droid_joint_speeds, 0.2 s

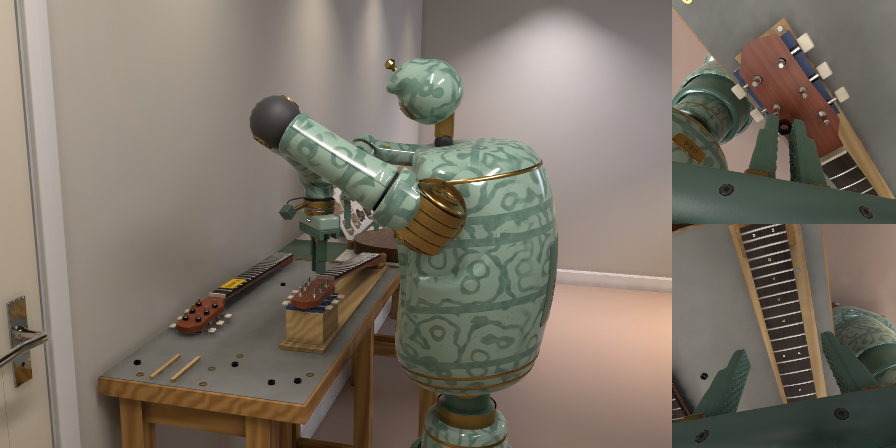R joints 112 96 -99 119 -129 118 -106, 339 -470 162, 0 0 -100, -100 1 0, 70. L joints 129 5 -112 114 135 -73 158, 335 -19 167, 0 1 -100, 65 -76 0, 12. Torso joints 326. Base. Camera -90 1447 606, 25 -94 -22, -97 -26 1

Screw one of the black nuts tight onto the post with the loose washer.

[0.00, 0.00, 0.00, 0.00, 0.00, 0.00, 0.00, 0.37, 0.02, -0.37, 0.08, -0.24, 0.13, 0.03, 0.19, 1.00, 0.000, 0.000, 0.000, 0.00]
